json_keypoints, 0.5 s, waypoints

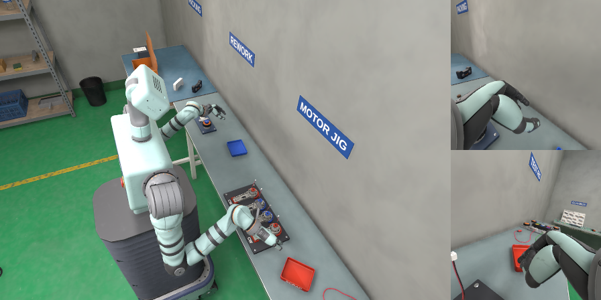R 410 -395 79, 61 -16 -78, 8 -96 26, 0, tips 18 37 68, 15 41 105, 5 37 62. L 489 337 161, 69 -40 -61, -50 -87 0, 18, tips 13 -18 105, 12 -61 106, 5 -36 62. Base. Camera 13 -773 1080, 29 65 -70, 92 -40 0
{"right": {"points": [337.0, -374.8, 172.5, 408.9, -385.0, 76.4, 410.5, -404.2, 81.7], "thumb": [17.9, 36.9, 67.7], "index": [14.9, 40.6, 104.8], "middle": [5.1, 36.9, 62.4]}, "left": {"points": [406.8, 384.5, 233.5, 480.0, 320.6, 160.6, 498.9, 353.4, 160.6], "thumb": [12.5, -18.3, 104.5], "index": [12.5, -61.2, 105.9], "middle": [5.3, -36.4, 62.4]}, "base": [0.0, 0.0, 0.000]}

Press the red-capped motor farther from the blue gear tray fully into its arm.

{"right": {"points": [337.0, -374.6, 172.6, 408.9, -384.8, 76.6, 410.5, -404.0, 81.9], "thumb": [17.9, 36.8, 67.6], "index": [14.9, 40.5, 104.9], "middle": [5.1, 37.0, 62.6]}, "left": {"points": [406.9, 384.7, 233.5, 480.0, 320.7, 160.4, 498.9, 353.6, 160.5], "thumb": [12.4, -18.4, 104.5], "index": [12.3, -60.9, 105.9], "middle": [5.2, -36.5, 62.6]}, "base": [-18.3, 86.3, -0.001]}
